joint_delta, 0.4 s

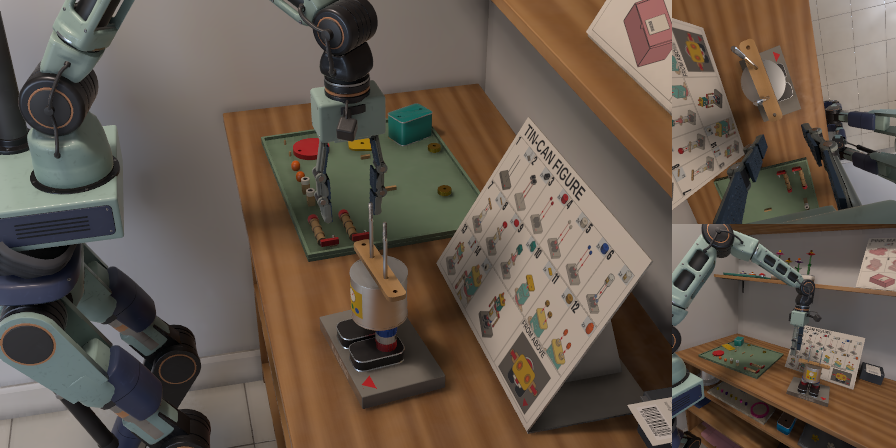R joints 13 28 -30 91 15 65 40, 451 -294 225, 0 0 -100, -100 -6 0, 62. Torso joints 345. Base. Camera 222 -1551 1012, 14 83 -54, 98 -18 -4

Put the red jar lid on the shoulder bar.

R376429497636472427654512 B500500500
